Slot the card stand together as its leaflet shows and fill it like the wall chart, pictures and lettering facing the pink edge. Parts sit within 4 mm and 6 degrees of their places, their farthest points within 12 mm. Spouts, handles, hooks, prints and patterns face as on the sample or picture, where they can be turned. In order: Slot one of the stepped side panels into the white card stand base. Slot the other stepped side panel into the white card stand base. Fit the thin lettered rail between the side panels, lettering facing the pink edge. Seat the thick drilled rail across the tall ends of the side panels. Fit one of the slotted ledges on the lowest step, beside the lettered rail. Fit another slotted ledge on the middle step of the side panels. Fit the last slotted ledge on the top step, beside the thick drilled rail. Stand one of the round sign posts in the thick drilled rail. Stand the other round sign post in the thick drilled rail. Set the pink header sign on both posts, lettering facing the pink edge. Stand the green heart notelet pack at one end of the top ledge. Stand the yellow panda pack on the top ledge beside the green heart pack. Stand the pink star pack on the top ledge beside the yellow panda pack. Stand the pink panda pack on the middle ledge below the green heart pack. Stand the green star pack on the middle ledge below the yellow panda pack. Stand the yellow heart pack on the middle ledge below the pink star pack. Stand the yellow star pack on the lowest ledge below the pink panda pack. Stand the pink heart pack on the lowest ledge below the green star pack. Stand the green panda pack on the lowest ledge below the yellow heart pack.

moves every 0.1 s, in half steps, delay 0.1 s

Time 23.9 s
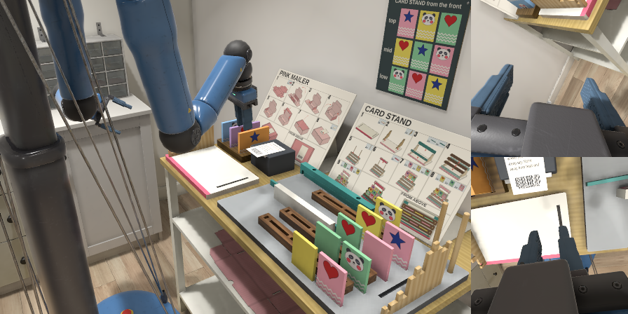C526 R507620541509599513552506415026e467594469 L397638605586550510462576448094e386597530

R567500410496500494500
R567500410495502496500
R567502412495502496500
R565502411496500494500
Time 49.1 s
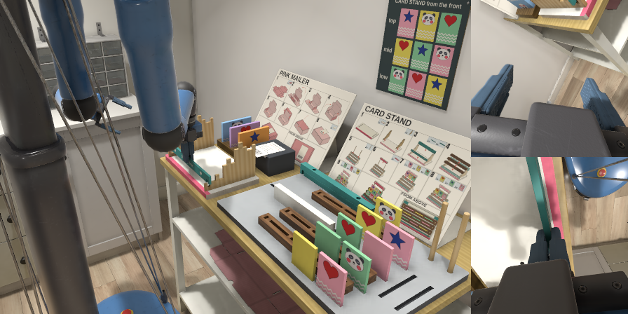C526 R460654551500600500414500449007e457594471 L397638605586550510462576448094e386597530

R500510500
R500510500
R500510500
R501510498
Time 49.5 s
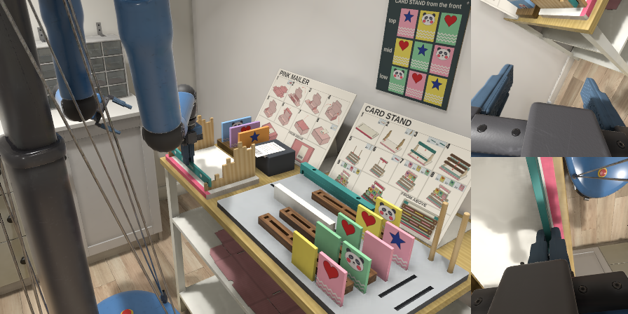C526 R460656551500600500414500449007e457594471 L397638605586550510462576448094e386597530

R501510498
R502512496
R502512495
R503510493
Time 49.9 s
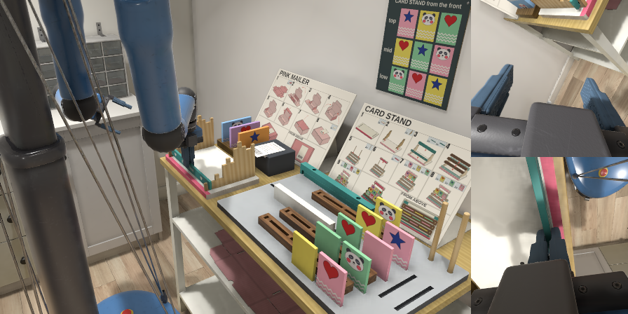C526 R460659551500600500414500448007e457594471 L397638605586550510462576448094e386597530

R503512493
R504512491
R504514491
hold
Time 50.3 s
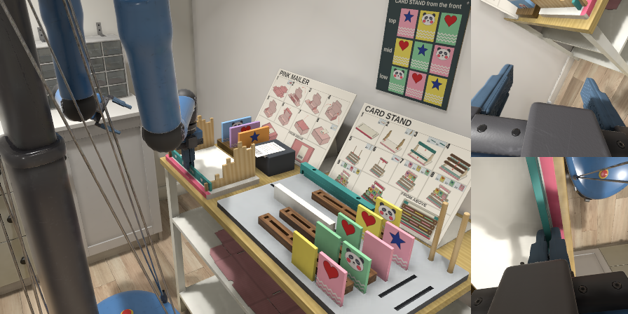C526 R460660551500600500414500448007e457594471 L397638605586550510462577448094e386597530

hold
R506516487
R507516485
hold
R507516485
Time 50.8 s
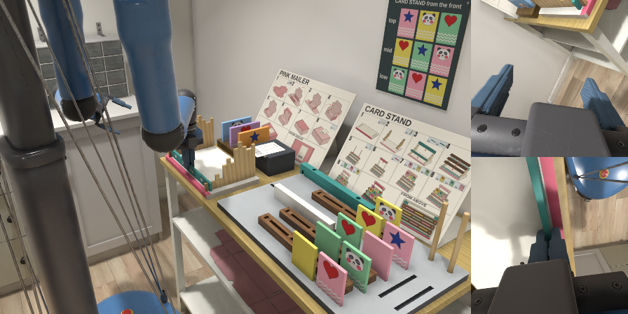C526 R460660551501600500414500448007e457594471 L396638605586550510462577448094e386597530

hold
hold
hold
R502508495
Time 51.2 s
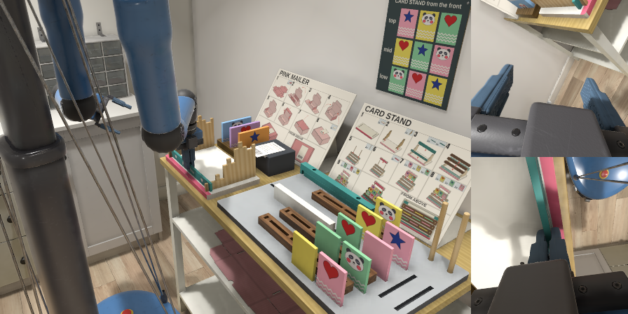C526 R460660550501600500414501448007e457594471 L396638605586550510462577448094e386597530

R500502500499500502512
R500500500
hold
hold
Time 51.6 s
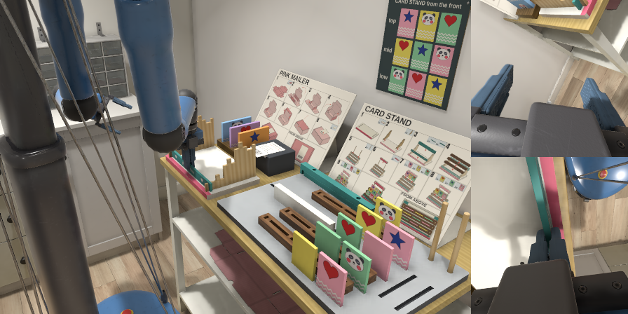C526 R460660550500600500414500448007e457594471 L397638605586550510462576448094e386597530

hold
hold
R500496500
R500484500
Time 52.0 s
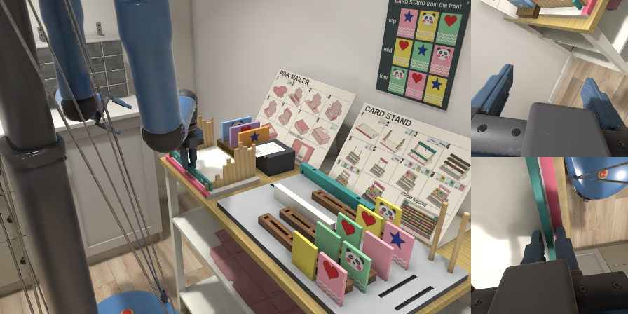C526 R460660550500600500414500448019e457594471 L397638605586550510462576448094e386597530

R500466500
R504440500
R514420502
R537416506
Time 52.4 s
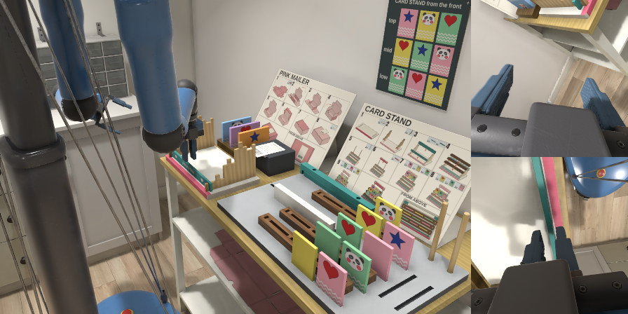C526 R461650550500600500414500448019e457594470 L397638605586550510462576448094e386597530

R560424508498500499503
R582442509
R598462507500502500507
R604476503
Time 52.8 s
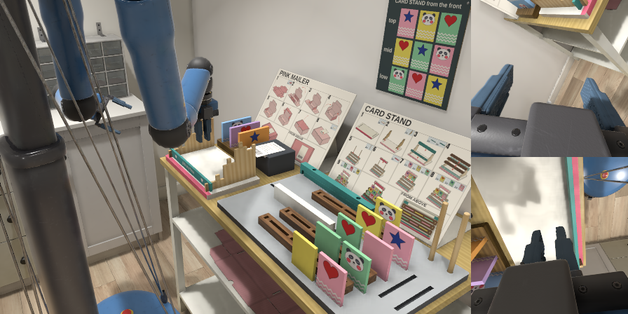C526 R476635552500600500414500448024e460593475 L397638605586550510462576448094e386597530

R606486500
R606494498
R606500493499502497500
R606500489
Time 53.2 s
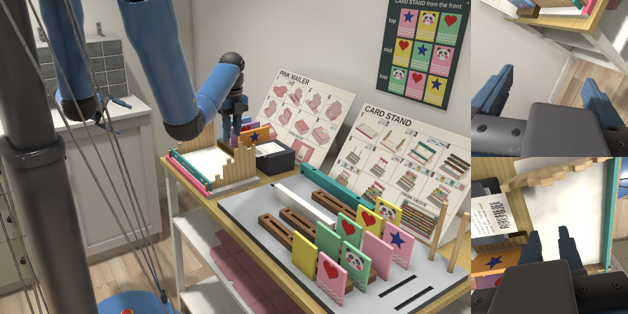C526 R500632552499600500414499449026e468591480 L397638605586550510462576448094e386597530

R606500484500502500500
R606500480500502500500
R605500477501502498500
R602502474501502498500
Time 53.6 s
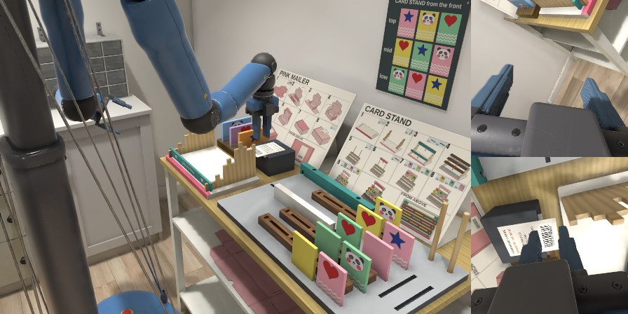C526 R524632548499600500413499451026e478588483 L397638605586550510462576448094e386597530

R602504469
R602510465501502498500
R598518463
R590532462
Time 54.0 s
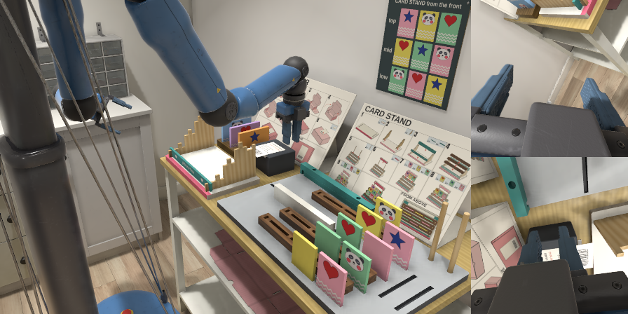C526 R544634542500600500412500452026e489583485 L397638605586550510462576448094e386597530

R580546464
R559558472
R537562482
R518552490
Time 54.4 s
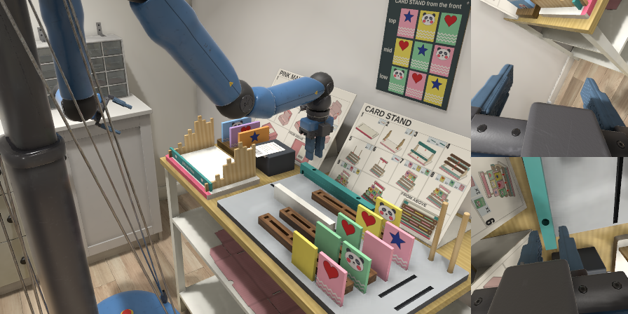C526 R562646534499600500412500452026e499578485 L397638605586550510462576448094e386597530

R506536496
R500518500500502500500
hold
hold
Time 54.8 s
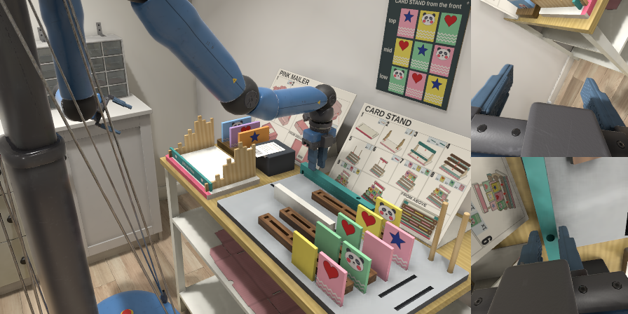C526 R564652533500600500412500452026e502576485 L397638605586550510462576448094e386597530

hold
R500510500
R500520500
R500528500
R500532500
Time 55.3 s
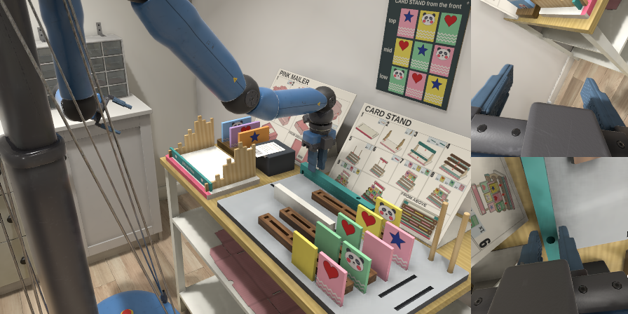C526 R564654533500600500412500453026e503575486 L397638605586550510462576448094e386597530

R500528500
R500518500
R498510499
hold
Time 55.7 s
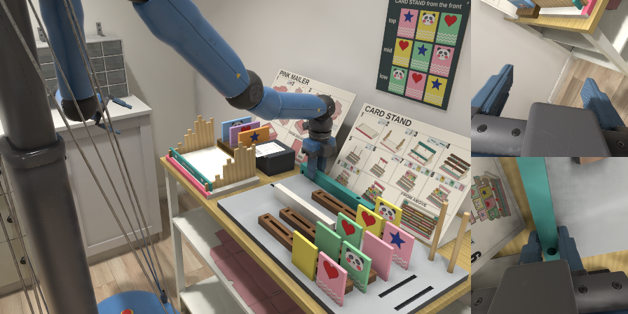C526 R564660533500600500412500453026e505573487 L397638605586550510462576448094e386597530

hold
R500498500500500500489
hold
hold
R500500500
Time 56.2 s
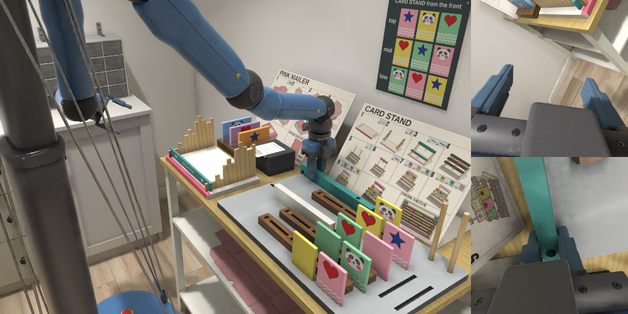C526 R564661533500600500412500453023e505573488 L397638605586550510462576448094e386597530

R500498500
R500488500
R500474500
R500454500498500499490
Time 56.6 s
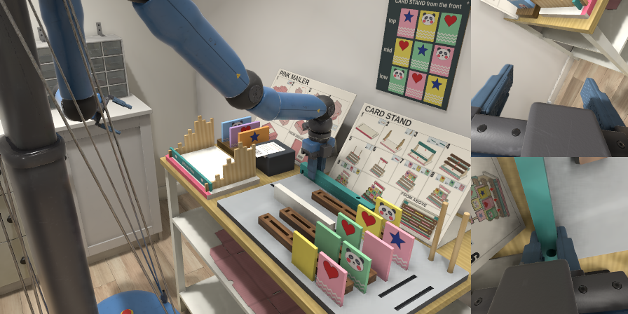C526 R564660533499600500412500453021e504574487 L397638605586550510462576448094e386597530

R500434500
R497414501
R492402503
R476406515
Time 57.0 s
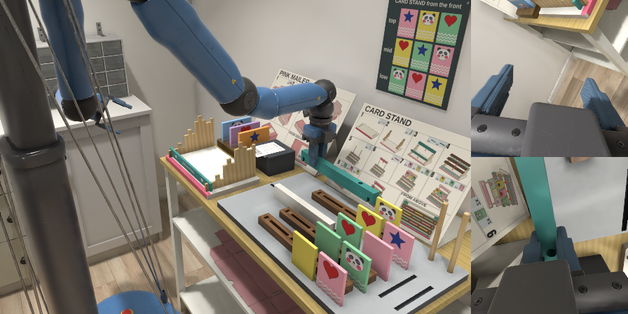C526 R564646533500600500412500453021e501577485 L397638605586550510462576448094e386597530

R456418528
R436436544
R422454555500498500500
R414470560498498499500
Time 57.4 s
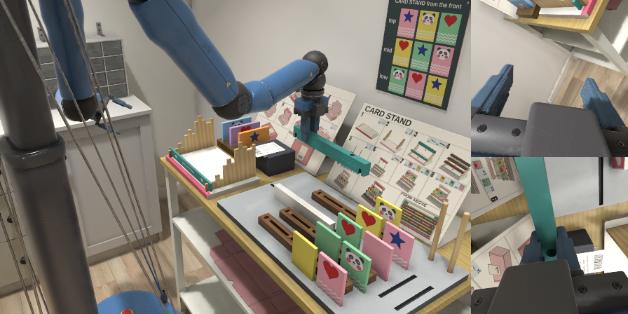C526 R555628539500600500412500453021e496579486 L397638605586550510462576448094e386597530

R412482559498498499500
R412492559
R411496561498498499500
R411498561496496498500
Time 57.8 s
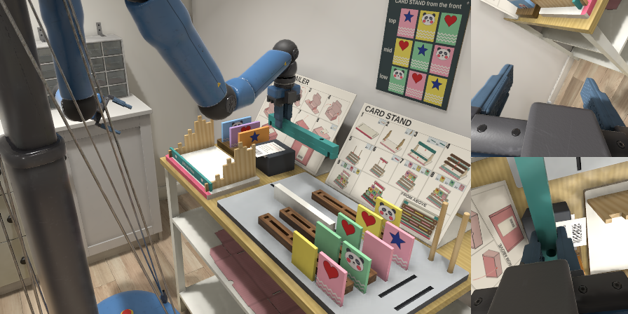C526 R535623552501600499413500452021e487581491 L397638605586550510462576448094e386597530

R413498561
R411498561497498501500
R412498559498498499500
R412498559498496499500
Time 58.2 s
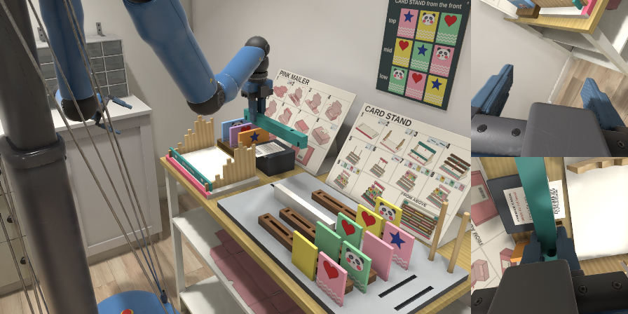C526 R515623566501600497413500450021e480580498 L397638605586550510462576448094e386597530

R411498561
R411504561
R414508558498498499500
R424514551
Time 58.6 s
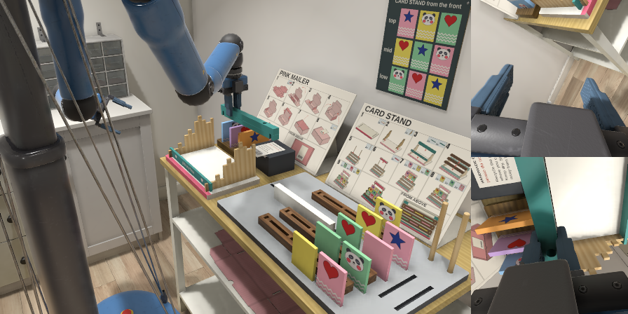C526 R495624580502600496414500449021e472576506 L397638605586550510462576448094e386597530

R439520543
R460524526
R479522512
R494512504
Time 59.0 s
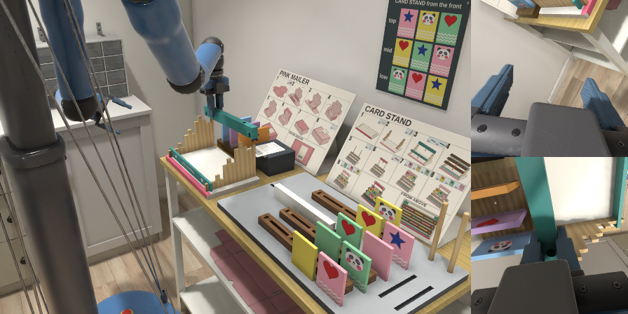C526 R482628589502600495415500448021e467571513 L397638605586550510462576448094e386597530

R500502500
hold
hold
R500498500
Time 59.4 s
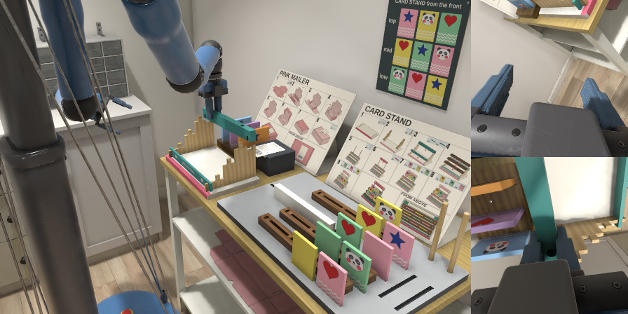C526 R481630590502600496415500448021e467571513 L397638605586550510462576448094e386597530

R500500500
R501502498
R501506498499502497500
R501508498497502497500
R498508499
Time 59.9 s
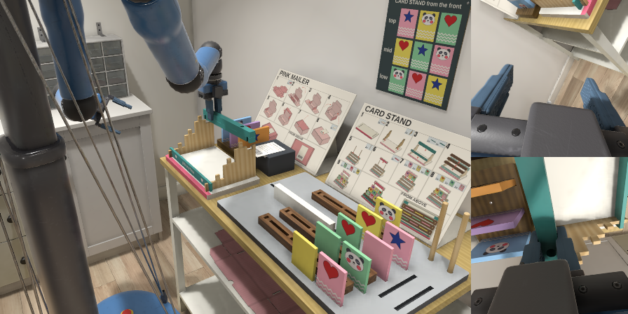C526 R481631590503600496414500448021e467571513 L397638605586550510462576448094e386597530

R500510500496500498500
R501512498
R501510498496500498500
R501512498
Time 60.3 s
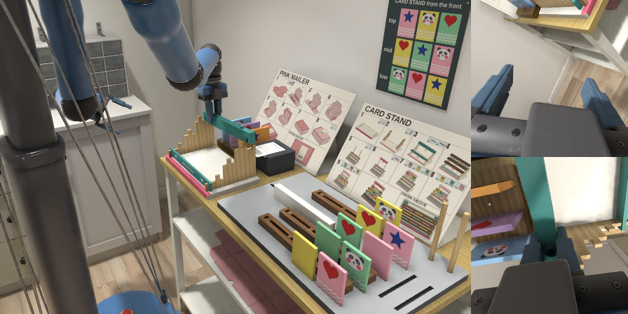C526 R481633590504600494414500448021e466570514 L397638605586550510462576448094e386597530

R501512498495500496500
R501510498
R499510497496500498500
R499510497496500498500
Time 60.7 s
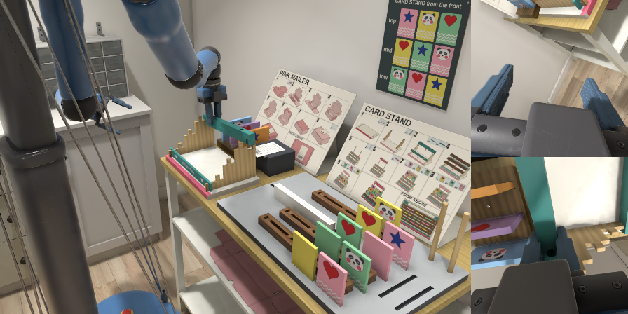C526 R481636590505600492414500448021e466569515 L397638605586550510462576448094e386597530

R501510498495500498500
hold
R502504496
hold
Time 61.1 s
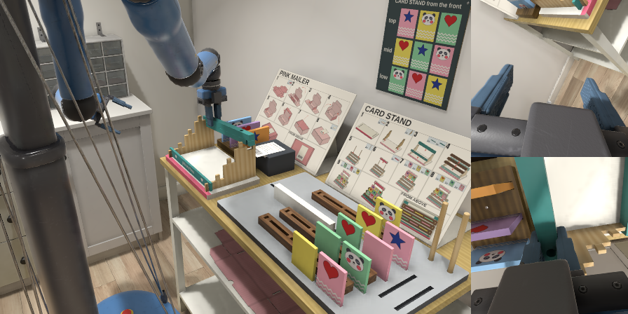C526 R481637590505599491414500448021e466567517 L397638605586550510462577448094e386597530

hold
R500504500500500500500
R498502504502500501500
R498500505
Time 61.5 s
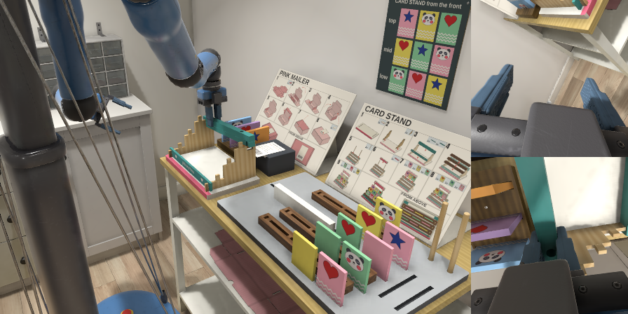C526 R481638590505600492414500448021e466568516 L397638605586550510462576448094e386597530

R498500504502498501500
hold
R499498502500500500500
R499498502500502500500
R497498501502502501500
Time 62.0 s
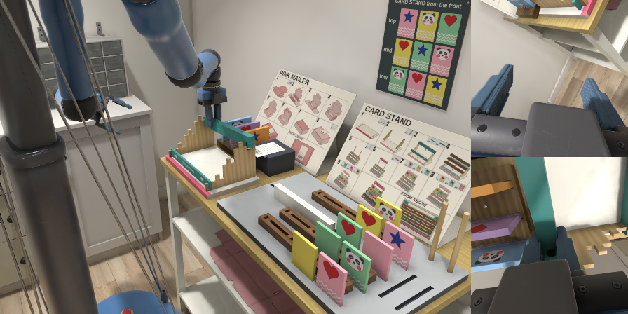C526 R480638590505600492415500448021e466568516 L397638605586550510462576448094e386597530

R499498502504502502500
R499500502505500502500
hold
R500500500501500503500
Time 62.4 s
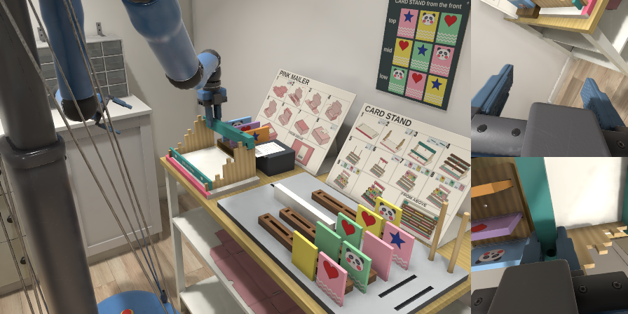C526 R480638590504600494414501448021e466569515 L397638605586550510462576448094e386597530

hold
hold
R499500502502500501500
R497500501504500502500
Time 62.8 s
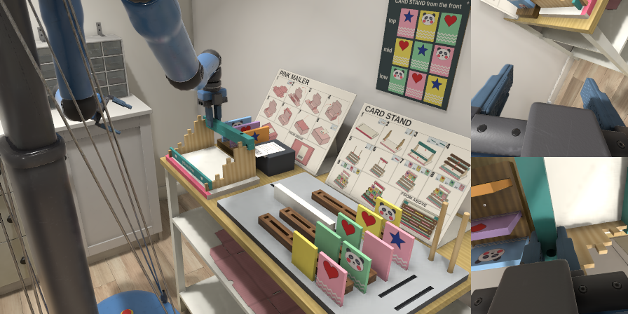C526 R480638590503600495414500448021e466569515 L397638605586550510462576448094e386597530

R497500501505500504500
R500502500505500504500
R500502500505500504500
hold
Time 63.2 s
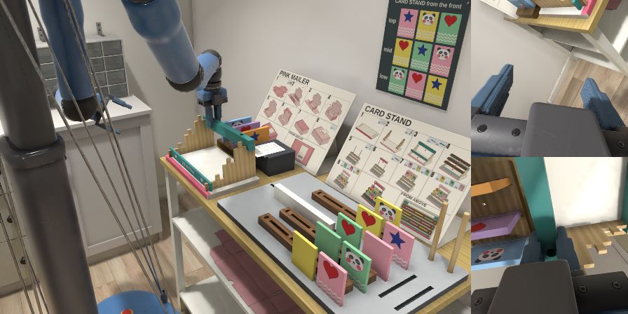C526 R480638590503600497414501448021e466570514 L397638605586550510462576448094e386597530

hold
R499502502503500503500
R499500502500500500500
R499500502498500499500
